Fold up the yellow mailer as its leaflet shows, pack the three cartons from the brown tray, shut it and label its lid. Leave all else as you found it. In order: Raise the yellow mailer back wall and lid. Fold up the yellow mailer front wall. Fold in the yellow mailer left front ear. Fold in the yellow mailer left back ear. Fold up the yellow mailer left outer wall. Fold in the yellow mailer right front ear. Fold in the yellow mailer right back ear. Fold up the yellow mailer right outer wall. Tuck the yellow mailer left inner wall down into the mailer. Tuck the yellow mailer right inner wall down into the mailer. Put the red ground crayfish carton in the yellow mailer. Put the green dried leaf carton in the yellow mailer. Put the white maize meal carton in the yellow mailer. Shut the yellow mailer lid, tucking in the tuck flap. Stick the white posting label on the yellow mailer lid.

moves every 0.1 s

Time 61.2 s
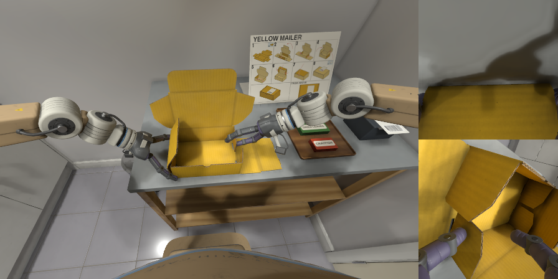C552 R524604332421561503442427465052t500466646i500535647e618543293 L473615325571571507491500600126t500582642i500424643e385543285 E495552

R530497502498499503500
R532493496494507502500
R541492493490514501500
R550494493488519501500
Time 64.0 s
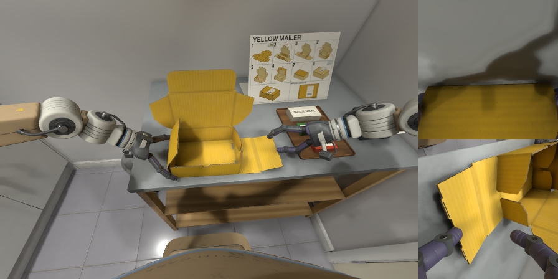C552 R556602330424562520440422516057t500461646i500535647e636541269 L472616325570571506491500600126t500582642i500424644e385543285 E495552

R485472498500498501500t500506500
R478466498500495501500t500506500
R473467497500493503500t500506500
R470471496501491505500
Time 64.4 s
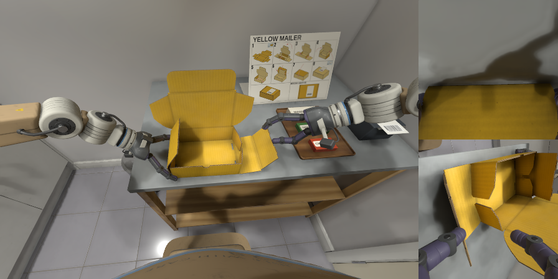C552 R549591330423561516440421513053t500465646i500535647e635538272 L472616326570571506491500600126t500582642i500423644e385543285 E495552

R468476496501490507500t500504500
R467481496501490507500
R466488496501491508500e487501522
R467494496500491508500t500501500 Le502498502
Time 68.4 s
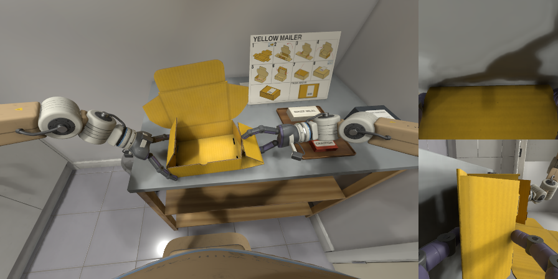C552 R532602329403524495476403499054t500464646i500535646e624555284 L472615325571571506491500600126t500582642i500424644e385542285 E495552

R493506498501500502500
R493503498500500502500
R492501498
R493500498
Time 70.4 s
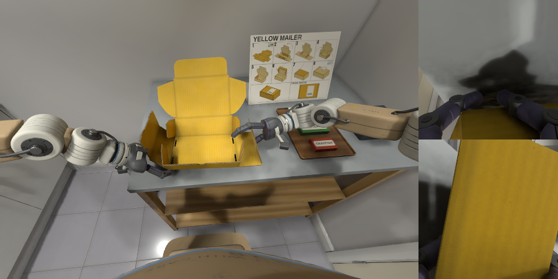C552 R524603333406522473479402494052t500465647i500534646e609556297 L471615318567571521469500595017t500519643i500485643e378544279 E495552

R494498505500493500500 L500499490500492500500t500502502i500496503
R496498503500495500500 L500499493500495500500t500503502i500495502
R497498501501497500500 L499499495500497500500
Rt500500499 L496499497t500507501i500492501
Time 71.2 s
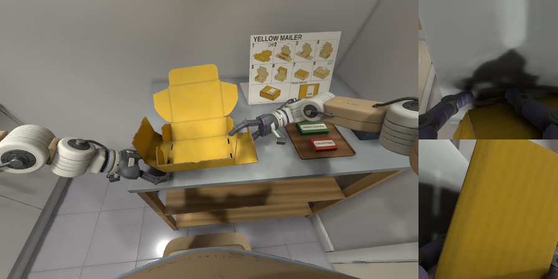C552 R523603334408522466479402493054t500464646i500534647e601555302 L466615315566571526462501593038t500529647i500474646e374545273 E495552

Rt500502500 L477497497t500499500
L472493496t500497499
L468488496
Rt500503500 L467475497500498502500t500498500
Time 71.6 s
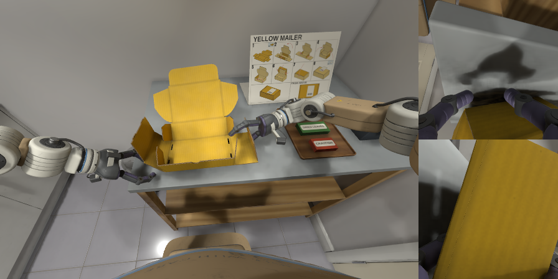C552 R523603334408522466479402493054t500464646i500534647e601555302 L454613314566571526462500593036t500527646i500474646e367542264 E495552

Ri500500499 L470461500499495503500
Re497501501 L480452503497491505500e495472489
L491446505495488507500
L505444508494485509500
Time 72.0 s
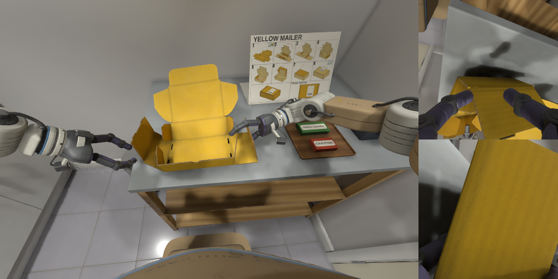C552 R523603335408522466479402493053t500465646i500535646e601555302 L445592316555577532449501586035t500526646i500474646e364531257 E495552

L518448510493483510500
R501498499 L533461512492480510500
L545478512490479509500e561453558
L553491513490479509500e577458557
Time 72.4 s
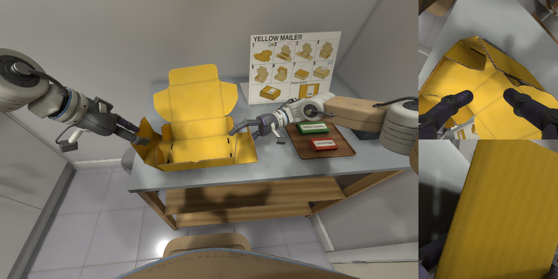C552 R523603334408522466479402493053t500465646i500535646e601555302 L459578321535587534427503568035t500526646i500474646e381513276 E495552

L557499512490479508500e586469549
L556505510492479507500
L551511508494481507500
L541527506497488504500
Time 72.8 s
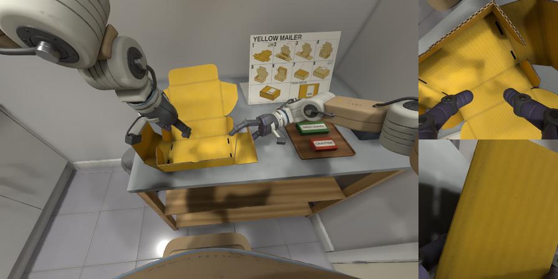C552 R522603334408522466479402493053t500465646i500535646e600555302 L479582325517594531411501546035t500526646i500474646e416504292 E495552

L530541504499495501500
Rt500502499 L520543503
L514535502
L508520500
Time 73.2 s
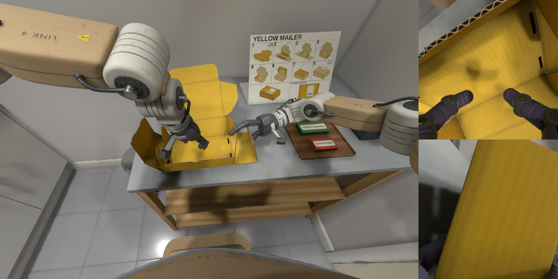C552 R522603334408522466479402493053t500465646i500535646e600555301 L489599327514594530409500542035t500526646i500474646e430514298 E495552

hold
hold
hold
hold
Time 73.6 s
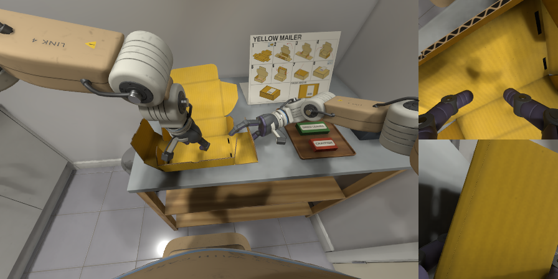C552 R522603334408522466479402493053t500465646i500535646e600555302 L490600327514594531409500542035t500526646i500474646e430515298 E495552

Rt500501500
R500498499500501499500t500488500i500513500 L500500499499508501500e499497499
R500497498500503499500t500481500i500520500 L502501498498521502500
R500496498500505500500t500481499i500520499 L504502497497530502500
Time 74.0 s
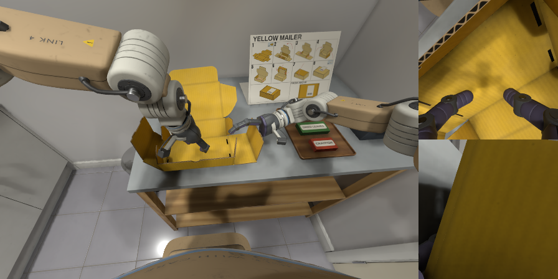C552 R523603334408522469479403493081t500451646i500549647e602554301 L491601327518595526419499559035t500526646i500474646e430514298 E495552

R500496498500505500500t500490500i500508500 L504503496497533501500
R500496499500506500500t500499500i500499500 L506505497498526501500
R499496501501506500500t500504500 L509507497500513500500
R499495501501507500500t500504500 L510508497
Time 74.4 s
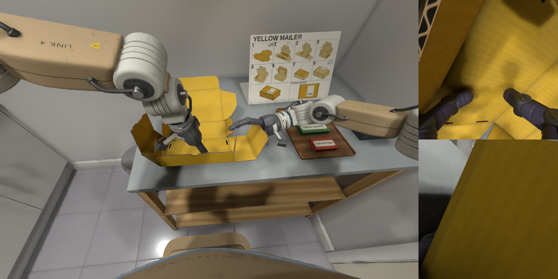C552 R523602335405522477478403495087t500447646i500551647e607555297 L494604326523596517441500580035t500526646i500474646e429516299 E495552

R499495500500507500500 L505507498
R501495500500507500500 L501506498
R501495500500507500500t500501501 L499505499
R502495499500507500500 L499505499
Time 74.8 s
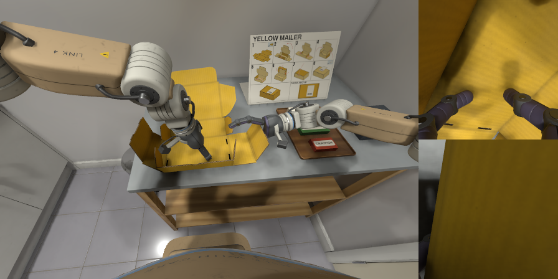C552 R523600336403522487478403497086t500448646i500551647e613557293 L495607326523596517440500580035t500526646i500474646e430519299 E495552

R503495498500507500500 L499506499
R504495498500507500500t500501500 L499507499
R504495498500506500500 L499508499
R503497499500504500500 L499508498
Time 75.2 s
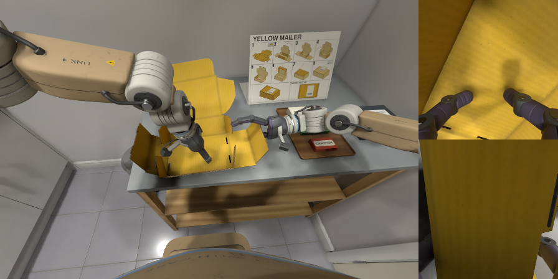C552 R525599336403523496477403499086t500448646i500551647e618557289 L495610326524596518440500580035t500526646i500474646e431521300 E495552

R503498499 L499508498
R503498499 L499509499
R502498499500500499500t500504500 L498510499
R500498499500500498500t500507500 L498510499i500499501
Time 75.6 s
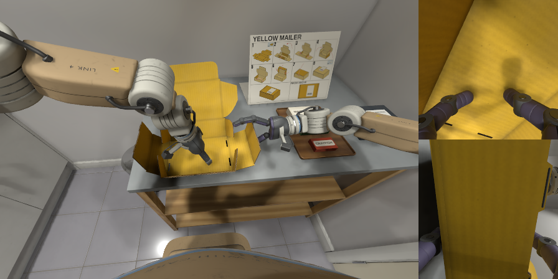C552 R526599336403523497477403500091t500444646i500551647e619557288 L496613326524595517440500580035t500526646i500474646e431523300 E495552

R499497499t500508500 L498510499
R497497499t500509500 L498508498t500501500
R494498499t500509500 Li500499501
R492500498t500509500 L498505498
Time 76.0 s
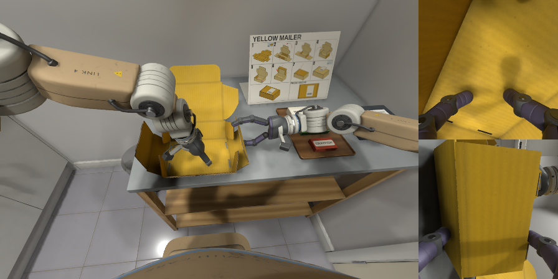C552 R525599336403524497476403500086t500448645i500551647e619557288 L495615326524595518440500580035t500526646i500474646e431525301 E495552

R491500498
R491499499t500503501i500494500
R493499499t500504501i500486500 Lt500502501i500499502
R497500498t500503501
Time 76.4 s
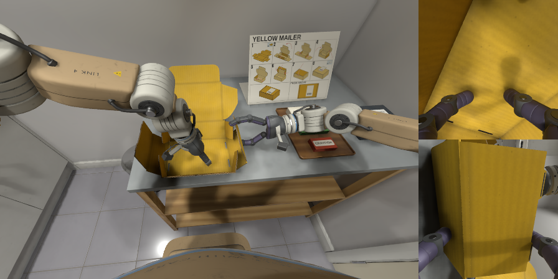C552 R523599337403525497475403499086t500448645i500551646e618557289 L495615326524595518440500580035t500527646i500475646e431525301 E495552

R502500498t500505501 Li500498502
R509498499500500500500t500508501
R517495499500500499500 Lt500501501
R523489499500500496500t500506500i500499500 Li500497502
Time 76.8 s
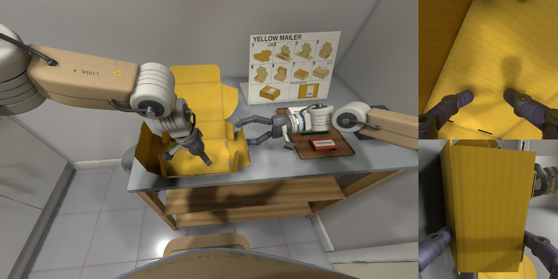C552 R529598336404527497473404499074t500451646i500542646e620556288 L495615326524595518440500580035t500526646i500475647e431525301 E495552

R526482500500500493500t500507500i500498500
R522472497500499489500i500498500
R515462491501499485500t500495500i500508500e513462494
R504455487501499481500e507457497
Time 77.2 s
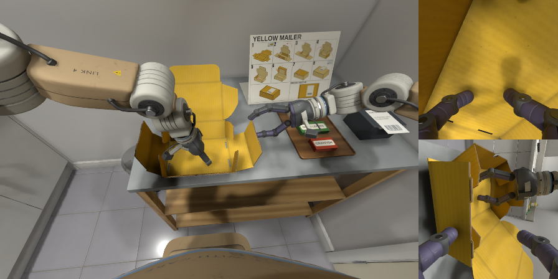C552 R537588335409541497459409499071t500455646i500543647e626543284 L495614326524595518440500580035t500526646i500475647e431525301 E495552

R493451486500500478500 Li500496501
R490461490500500482500
R494479495500500490500
hold
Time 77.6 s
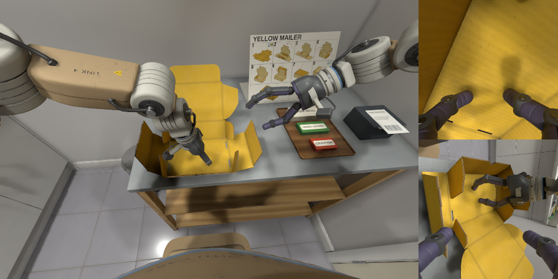C552 R536574331421561498439421499084t500449646i500550646e625530286 L496614326524595518440500580035t500526646i500474646e431525301 E495552

Lt500503501
hold
R498499498503499499500t500507500i500495500 L499503498t500516501i500483501
R497498498508498496500 L499499498t500532499i500467499
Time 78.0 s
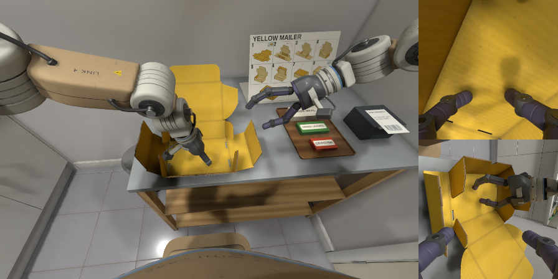C552 R536574331422562499438422496079t500453646i500548646e625530286 L495614326523596518440500580046t500532646i500470647e431524301 E495552

R495497497513498492500t500505500i500495500 L499493498t500545497i500450496
R493497496518497489500i500495500 L499485498t500547492i500442488
R490498495520497486500i500495500 L495475498500501499500t500533491i500461488e494481496
R484501496519497484500t500496500i500495500 L488467498501503498500t500525486i500474486e483476494
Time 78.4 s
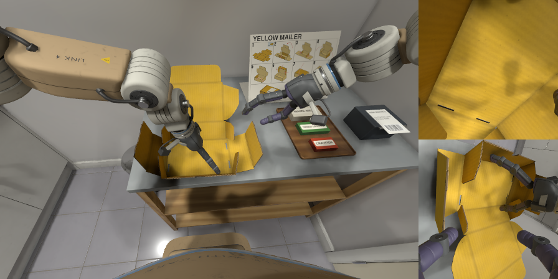C552 R533574330434574514426438475070t500455646i500542646e624525286 L494607326524595518441500581126t500587639i500410637e430520300 E495552

R476505499515498483500i500495500 L479459499502506497500t500517487i500484489e471477492
R468509500511499482500i500495500 L471451500502509495500t500512490e458475487
R464510501510500481500i500495500 L464447500503513493500
R462511501510500480500i500495500 L458447500504517491500t500502498i500499499
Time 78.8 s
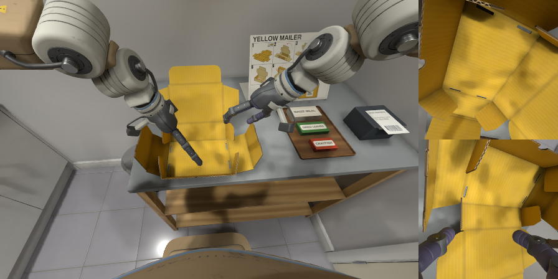C552 R520579332455586526413465465068t500452646i500536646e607517298 L482587326535592517454500589126t500602627i500397628e412509294 E495552

R465514500508501482500i500495500 L452460499504517490500
R469518501505502484500i500495500 L446475498504516489500
R473523502502504486500i500495500 L440489497503514488500
R478528503500505489500i500495500e445504507 L437501496503512488500
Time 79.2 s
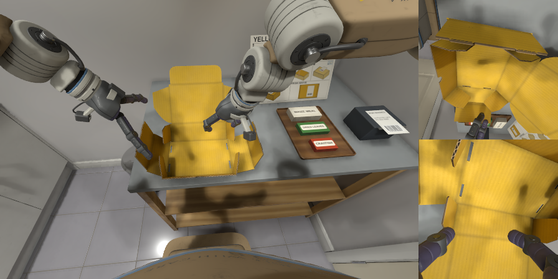C552 R509588333477592532406488467063t500451646i500531647e580512306 L459578326553584513475501597126t500601626i500398629e385511280 E495552

R481531503499506491500i500495500 L438511497503511488500
R483532503499506492500i500495500 L446519497503511489500e473522474
R486533503499505493500i500495500 L460532499502510490500
R491534502500504495500i500495500 L477549501502509492500
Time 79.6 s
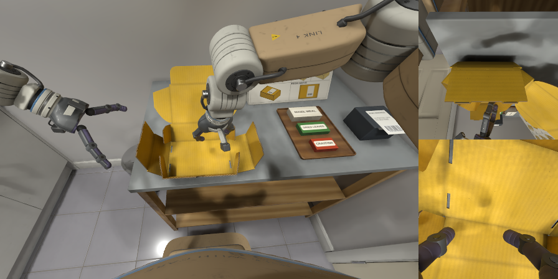C552 R502603335490594531403498475057t500451646i500525647e561517308 L439589325567574506490501600126t500602626i500398629e372522268 E495552

R496531500500502497500i500495500 L494555502501507494500
R500524499500501499500i500495500 L508547502501504497500
R501514499i500495500 L512529500
Ri500495500 L508512499
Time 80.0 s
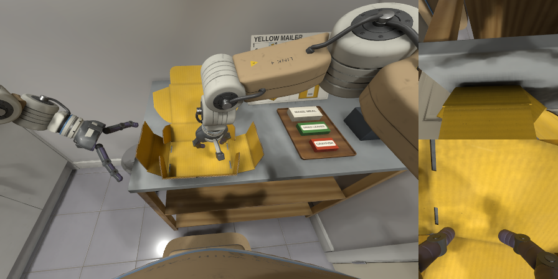C552 R502612335492595531403500476051t500451646i500519647e556524308 L441606326571571503496500600126t500602626i500398629e373532273 E495552

R501500498i500495500
Ri500495500 L501499499500500500500
Ri500495500
Ri500495500
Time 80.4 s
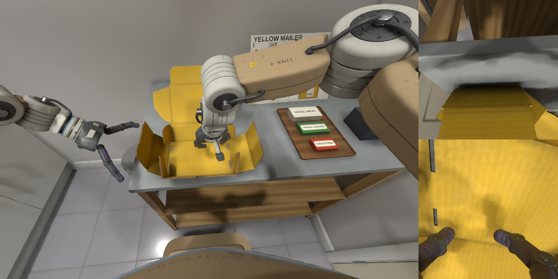C552 R501612335492595531403500476045t500451646i500513647e555525308 L441607326571571503496500600126t500602626i500398629e374533273 E495552

Ri500495500
Ri500495500
R503498499i500495500 L502497499
Ri500495500
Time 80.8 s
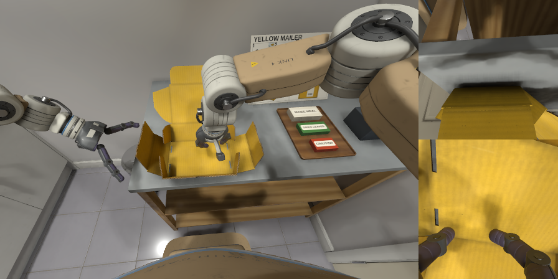C552 R502612335492595531403500476040t500451646i500508647e556525308 L441606326571571503496500600126t500602626i500398629e374533273 E495552

Rt500505500i500496498
Rt500515499i500484492
Rt500505500i500498500
Rt500505500
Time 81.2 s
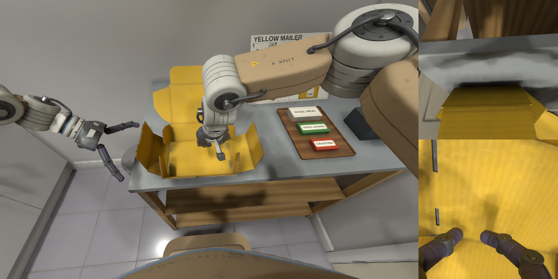C552 R502612335492595531403500476022t500461646i500500644e556525309 L441606326571571503496500600126t500602626i500398629e374533273 E495552

Rt500505500
Rt500505500
Rt500505500
Rt500505500
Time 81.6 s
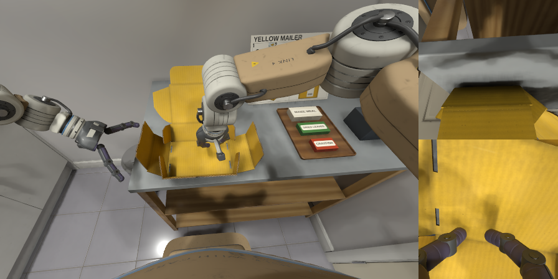C552 R502612335492595531403500476020t500466646i500503646e556525309 L441606326571571503496500600126t500602626i500398629e374533273 E495552

Rt500505500
Rt500505500
Rt500505500
Rt500505500
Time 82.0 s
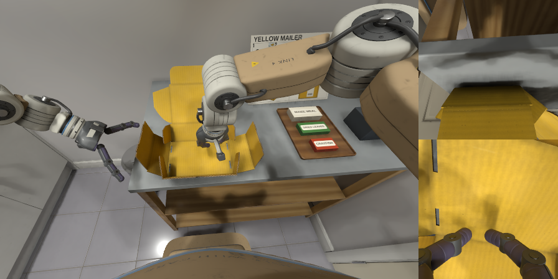C552 R502612335492595531403500476014t500473646i500503646e556525309 L441606326571571503496500600126t500602626i500398629e374533273 E495552

Rt500505500
Rt500505500
Rt500505500
Rt500505500
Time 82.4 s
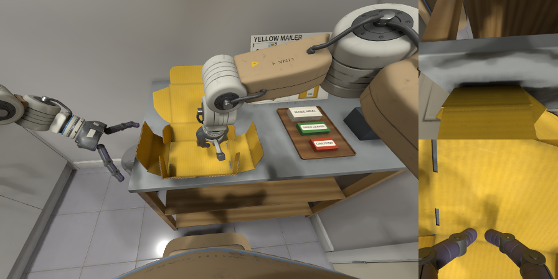C552 R502612335492595531403500476007t500479646i500503646e556525309 L441606326571571503496500600126t500602626i500398629e374533273 E495552

Rt500505500
Rt500505500
Rt500505500
Rt500505500
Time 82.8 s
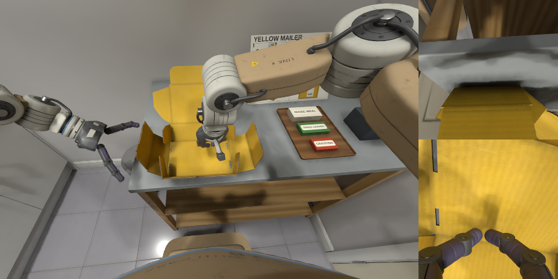C552 R502612335492595531403500476001t500486646i500503646e556525309 L441606326571571503496500600126t500602626i500398629e374533273 E495552

Rt500505500
Rt500505500
Rt500505500
Rt500505500
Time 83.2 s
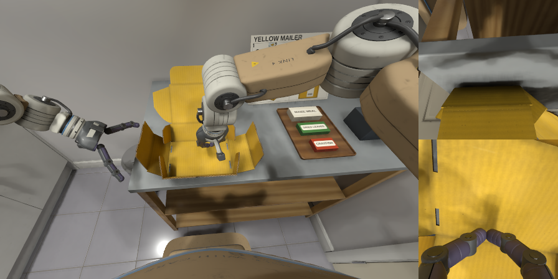C552 R502612335492595531403500476000t500491647i500505647e556525309 L441606326571571503496500600126t500602626i500398629e374533273 E495552

Rt500504498i500495498
Rt500504498i500494497
R501502498 L507502499
R502506497500501500500i500494498 L517509500500501500500
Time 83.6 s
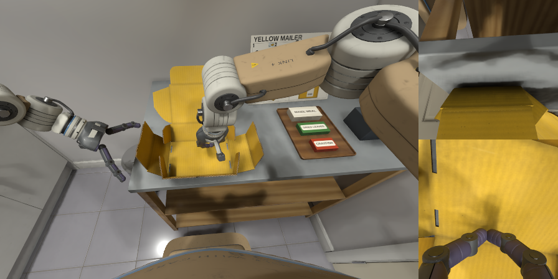C552 R502613335492595531403500476000t500491646i500504646e556525309 L443607326571571503496500600126t500602626i500398629e374533274 E495552

R502509497 L523513501
R502509498500501500500 L524511501
R501508498 L522508500
R501510498t500513494i500481490 L520507500
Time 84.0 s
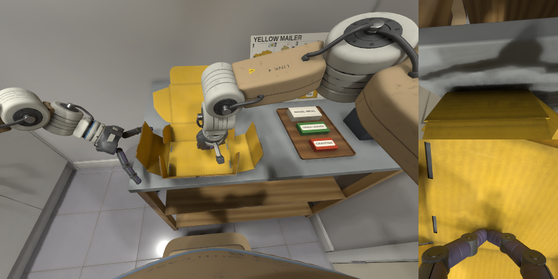C552 R502615335493594532403500478000t500491646i500504646e555527309 L452612327571571502497500600126t500602626i500398629e378537279 E495552

R501512498t500522488i500469479 L518508501
Rt500526484i500463473 L517509501
Ri500464474 L516509501
L516508501
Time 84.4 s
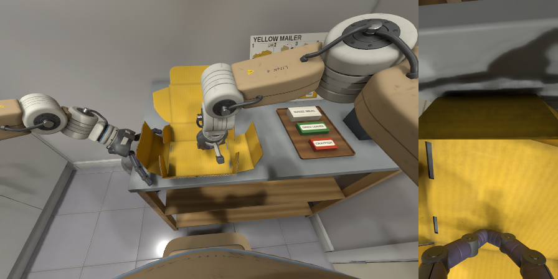C552 R502615336493594533403501478000t500493644i500503645e555527309 L459617328571571502497500600126t500602626i500398629e382540283 E495552

R500510498499500501500 L515505501
Rt500525486 L515502500e509500509
L514500500e508498507
L513499500e507500506
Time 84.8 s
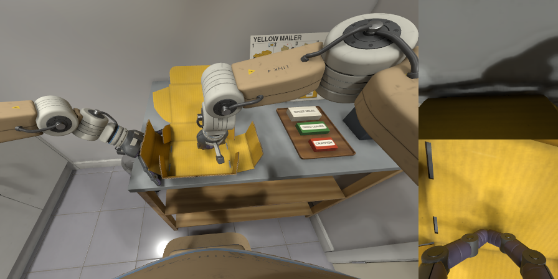C552 R502615336493594533402501478000t500493644i500503645e555527309 L464618328571571502497500600126t500602626i500398629e385541286 E495552

L512499500e506503505
L510499500
L507498500
L506498500
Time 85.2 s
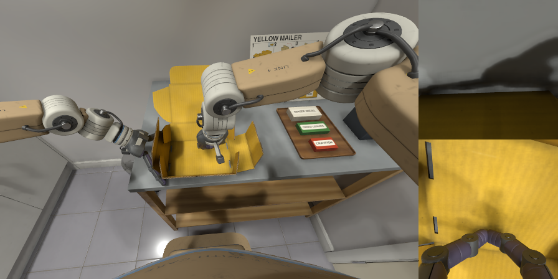C552 R502615336493594533402501478000t500493644i500503645e555527309 L468618328571571502497500600126t500602626i500398629e387541287 E495552

L505499500
L504499500
Li500499499
hold
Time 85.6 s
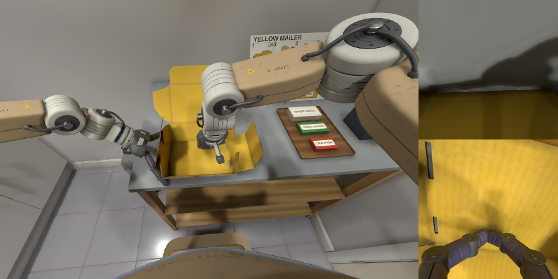C552 R502615336493594533402501478000t500493644i500503645e555527309 L469618328571571502497500600126t500602626i500398629e388541288 E495552

hold
L501497499t500488510i500513508
L501496498500501500500
L501495498t500488510i500499500
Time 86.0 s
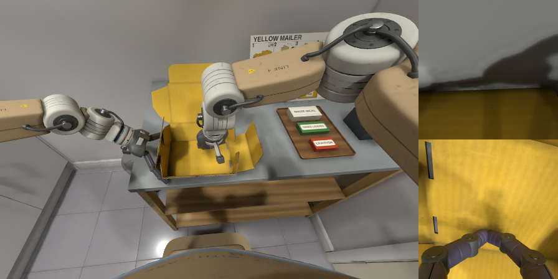C552 R502615336493594533402501478000t500493644i500503645e555527309 L469617328571570502498500600126t500594633i500406634e387541287 E495552

L502495497t500494503i500508505
L503495497t500486506i500525513
L504495496t500479509i500541517
L504496497t500480509
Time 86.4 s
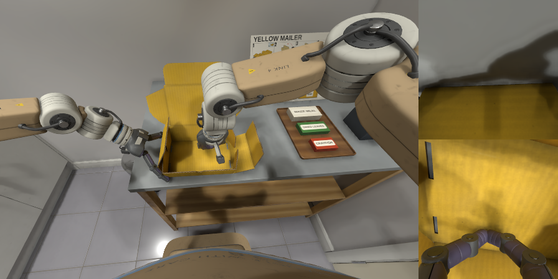C552 R502615336493594533402501478000t500493644i500503645e555527309 L469616327571570501498500600126t500585637i500414639e387540287 E495552

L505497497t500476510i500540510
L505498498t500476509i500537508
L504498498i500535507
Lt500466511i500543508
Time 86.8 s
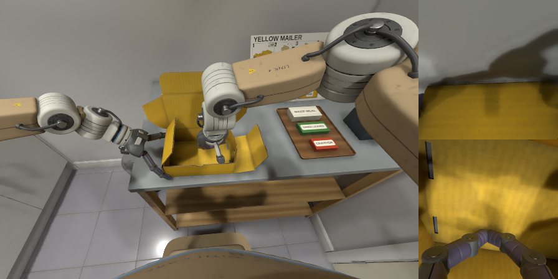C552 R503615336493594533402501478000t500493644i500503645e555527309 L469615327571570502497500600126t500581640i500423643e386540286 E495552

L504498498
hold
hold
hold
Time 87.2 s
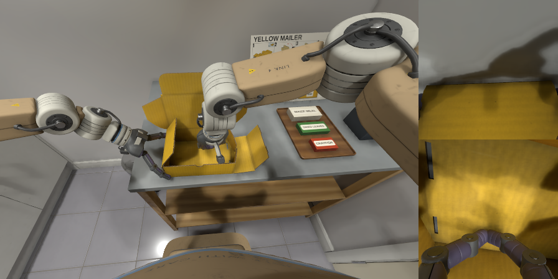C552 R503615335493594533402501478000t500493644i500503645e555527309 L469615327571570503496500600126t500580642i500422642e386540286 E495552

Lt500472509i500540509
Rt500524486i500465475 Lt500477508i500532509
R499507497t500513493i500479486 Lt500475508i500536509
R499502496499501501500t500490500i500508499 Lt500469509i500544509
